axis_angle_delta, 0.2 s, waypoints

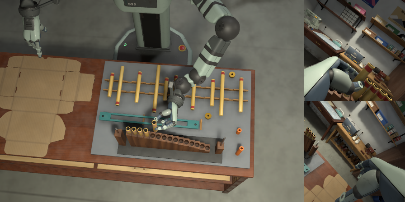R 489 -278 534, 0 0 -100, 100 0 0, 60, tips 13 -11 103, 13 88 104, 5 37 63, -9 34 56. L 674 119 257, 57 -82 0, -82 -57 -1, 7, tips 12 -24 104, 13 -49 106, 5 -38 53, -8 -36 47. Base. Camera 1064 211 1664, -33 -8 -94, -10 99 -5

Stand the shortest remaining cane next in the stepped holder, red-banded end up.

right position: -0.1 0.0 0.0; gripper: 6.0; thumb: 0.0 0.0 0.0; index: 0.0 0.1 0.0; middle: 0.0 0.0 0.0; ring: 0.0 0.0 0.0
left position: 1.3 -0.5 -0.3; rotation: -0.65 0.62 0.44 0.1; gripper: 0.0; thumb: 0.1 -0.9 -0.2; index: 0.1 0.9 -0.3; middle: 0.0 0.0 0.0; ring: 0.0 0.0 0.1
base: 0.0 0.0 0.0
